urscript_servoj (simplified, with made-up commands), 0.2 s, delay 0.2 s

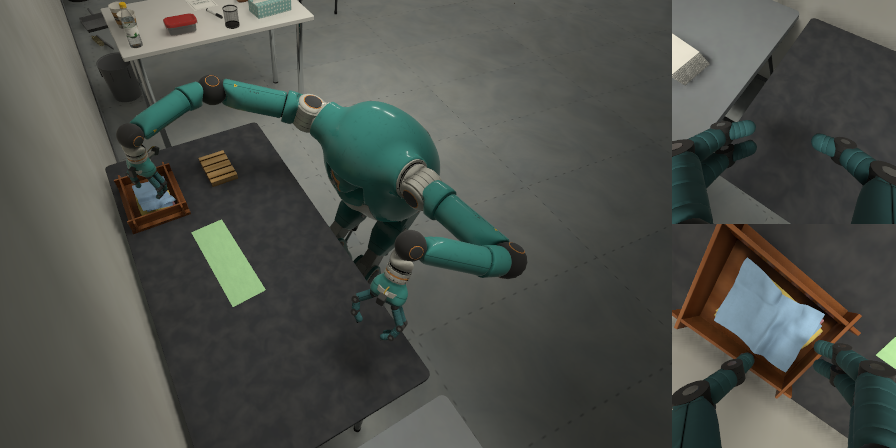R joints 130 76 -101 62 -76 87 77, 631 -442 106, 3 -10 -99, -42 90 -10, 65, tips 0 -42 145, 12 41 146, -12 40 146. L joints 21 95 38 122 -101 88 -41, 498 422 189, 57 12 -82, 20 -98 0, 56, tips 0 37 134, 12 -36 136, -12 -36 136. Torso joints 317. Base. Camera 894 642 1136, -46 -42 -78, -71 70 4
right: servoj([2.2730, 1.3306, -1.7618, 1.0831, -1.3260, 1.5126, 1.3358])
right: rq_move(123)
right: set_thumb([0.000, -0.042, 0.145])
right: set_index([0.012, 0.041, 0.146])
right: set_middle([-0.012, 0.040, 0.146])
left: servoj([0.3654, 1.6599, 0.6592, 2.1211, -1.7616, 1.5344, -0.7165])
left: rq_move(143)
left: set_thumb([0.000, 0.037, 0.134])
left: set_index([0.012, -0.036, 0.136])
left: set_middle([-0.012, -0.036, 0.136])
set_torso([0.317])
set_base([0.000, 0.000, 0.0000])

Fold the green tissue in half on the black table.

right: servoj([2.2240, 1.3388, -1.6795, 1.0185, -1.2830, 1.5387, 0.6841])
right: rq_move(122)
right: set_middle([-0.012, 0.041, 0.146])
left: set_thumb([0.000, 0.038, 0.134])
left: set_index([0.012, -0.036, 0.135])
set_base([0.000, 0.000, 0.0002])
